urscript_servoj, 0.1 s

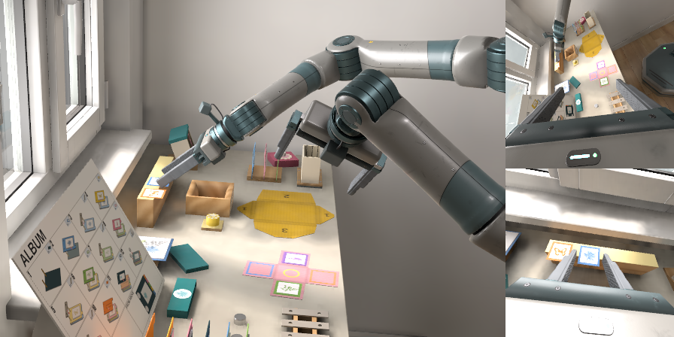R joints 77 59 -99 83 32 -43 78, 801 -553 92, 72 -27 -64, -35 -94 0, 64. L joints 71 29 -44 87 -78 89 -70, 656 56 338, -7 -73 -68, -84 41 -36, 128. Torso joints 668. Base. Camera 1132 1141 784, -29 -89 -36, -95 29 6
servoj([1.3453, 1.0240, -1.7256, 1.4438, 0.5627, -0.7563, 1.3600]) # right
rq_move(127) # right
servoj([1.2402, 0.5049, -0.7718, 1.5244, -1.3537, 1.5530, -1.2158]) # left
rq_move(0) # left
set_torso([0.668])
set_base([0.000, 0.000, 0.0000])

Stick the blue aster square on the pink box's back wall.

servoj([1.3381, 1.0175, -1.7254, 1.4374, 0.5534, -0.7586, 1.3628]) # right
set_base([0.000, 0.000, 0.0001])
